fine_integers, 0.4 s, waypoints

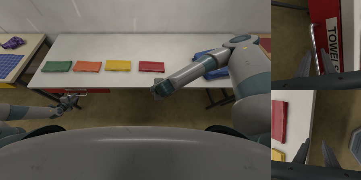R 442 -134 932, 43 -1 -90, -90 2 -43, 39. L 491 563 723, 79 1 -61, 61 0 79, 31. Base. Head 0 62. Camera 119 2 1547, 47 0 -88, 0 -100 0
44183,-13393,93201,-19549,19948,-4504,3887,49099,56258,72328,16773,16807,8258,3141,0,0,0,-5,10818

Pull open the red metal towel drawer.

44153,-13401,93212,-19550,19947,-4505,3887,49830,56315,71629,16776,16819,8267,3141,8,-5,0,-7,10814
